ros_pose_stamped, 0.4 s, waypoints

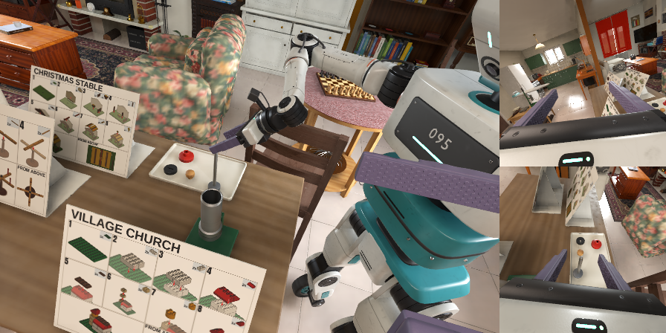R 495 -339 223, 59 -43 -68, -59 -80 0, 78. L 494 238 609, 88 -47 -7, -47 -86 -19, 128. Base. Camera 610 307 727, -24 -70 -67, -97 21 13
right_pose: {position: {x: 0.4948, y: -0.3393, z: 0.2233}, orientation: {x: 0.871, y: -0.288, z: 0.378, w: 0.123}}
right_gripper: {position: 0.0777}
left_pose: {position: {x: 0.4935, y: 0.2383, z: 0.6086}, orientation: {x: 0.689, y: -0.244, z: 0.675, w: 0.100}}
left_gripper: {position: 0.1280}
base: {forward: 0.0000, left: 0.0000, turn_left: 0.000}

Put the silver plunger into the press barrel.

right_pose: {position: {x: 0.5117, y: -0.3495, z: 0.1574}, orientation: {x: 0.872, y: -0.285, z: 0.378, w: 0.122}}
left_pose: {position: {x: 0.4936, y: 0.2383, z: 0.6085}, orientation: {x: 0.689, y: -0.244, z: 0.675, w: 0.100}}
